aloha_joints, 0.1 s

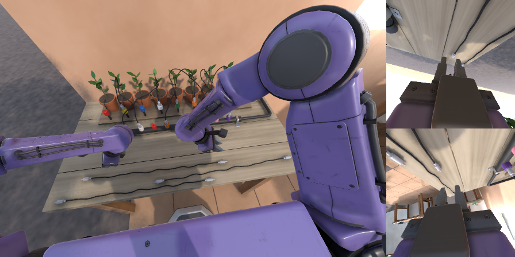R joints 140 -11 31 115 -28 -74 13, 383 -161 123, -2 -61 -79, 98 -16 11, 22. L joints 110 54 51 127 -65 -123 31, 391 316 105, 2 59 -81, -99 -9 -10, 22. Torso joints 774. Base. Camera 121 -10 659, 57 -9 -82, -15 -99 0
[1.923, 0.938, 0.889, 2.212, -1.128, -2.140, 0.547, 0.24, 2.451, -0.192, 0.549, 2.001, -0.487, -1.289, 0.228, 0.24, 0.774, 0.000, 0.000, 0.000]

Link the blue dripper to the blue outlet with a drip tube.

[1.874, 0.947, 0.755, 2.215, -1.230, -2.239, 0.549, 0.24, 2.245, -0.325, 0.602, 1.871, -0.466, -1.488, 0.341, 0.24, 0.773, 0.000, 0.000, 0.000]
